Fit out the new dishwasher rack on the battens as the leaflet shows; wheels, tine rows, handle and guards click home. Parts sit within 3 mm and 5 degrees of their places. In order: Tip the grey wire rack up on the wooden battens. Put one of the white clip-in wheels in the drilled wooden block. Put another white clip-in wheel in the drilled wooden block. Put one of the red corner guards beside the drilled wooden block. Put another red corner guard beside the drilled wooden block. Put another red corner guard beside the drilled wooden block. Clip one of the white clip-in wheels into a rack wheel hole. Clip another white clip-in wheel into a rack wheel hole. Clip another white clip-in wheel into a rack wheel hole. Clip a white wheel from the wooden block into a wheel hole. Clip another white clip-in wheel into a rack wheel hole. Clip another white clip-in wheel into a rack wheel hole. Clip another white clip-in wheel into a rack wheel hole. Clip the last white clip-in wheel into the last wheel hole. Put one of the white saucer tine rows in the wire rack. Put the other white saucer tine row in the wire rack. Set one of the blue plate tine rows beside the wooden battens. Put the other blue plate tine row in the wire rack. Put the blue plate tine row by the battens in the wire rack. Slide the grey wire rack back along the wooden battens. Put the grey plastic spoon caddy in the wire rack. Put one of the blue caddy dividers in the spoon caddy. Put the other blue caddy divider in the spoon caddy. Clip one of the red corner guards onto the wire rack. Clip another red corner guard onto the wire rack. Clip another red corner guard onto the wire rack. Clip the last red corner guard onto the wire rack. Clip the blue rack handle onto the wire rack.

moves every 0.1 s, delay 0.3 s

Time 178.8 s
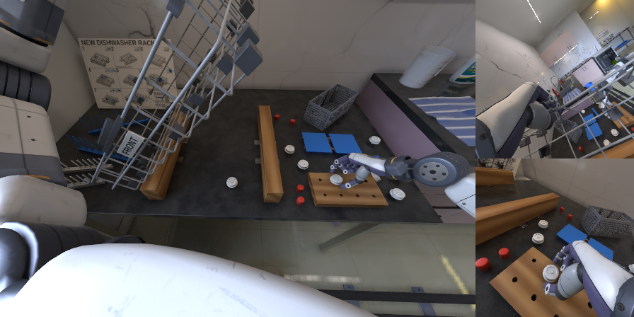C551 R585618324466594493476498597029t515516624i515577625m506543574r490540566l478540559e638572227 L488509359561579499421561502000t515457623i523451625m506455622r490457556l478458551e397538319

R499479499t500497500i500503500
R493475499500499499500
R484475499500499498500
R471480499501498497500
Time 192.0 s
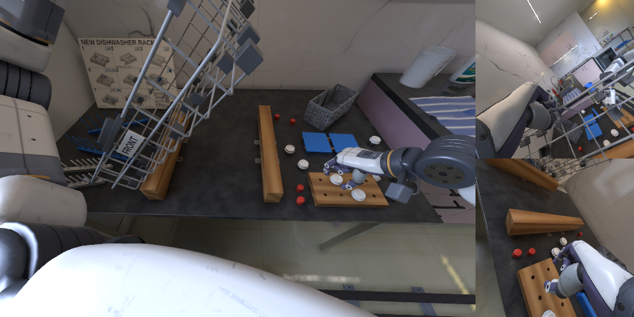C551 R570603314501600503439498579024t515520624i515574625m506543574r490540567l479539560e639565233 L488509359561579499421561502000t515457623i523452625m506455622r490457556l478458551e397538319

R488514501500498500500
R496513499
R499509499
R501505499
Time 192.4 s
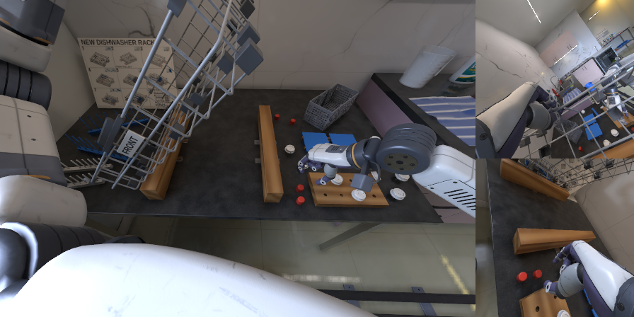C551 R555604317500600500431500573024t515520624i515574625m506543574r490540567l479539560e635570248 L488509359561579499421561502000t515457623i523452625m506455622r490457556l478458551e397538319

hold
hold
hold
hold
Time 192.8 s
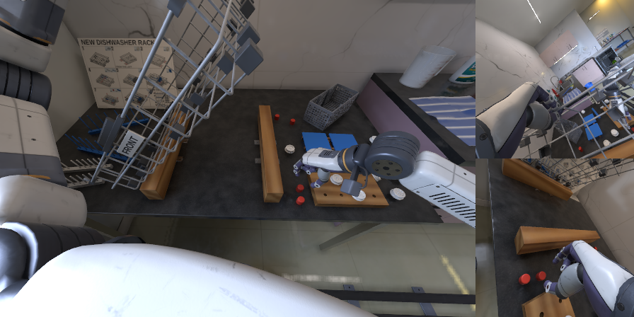C551 R553610317500600500431500572024t515520624i515574625m506543574r490540567l479539560e634572249 L488509359561579499421561502000t515457623i523452625m506455622r490457556l478458551e397538319

R500505499
R500511498
R501518498500500501500
R501522499
R501522499
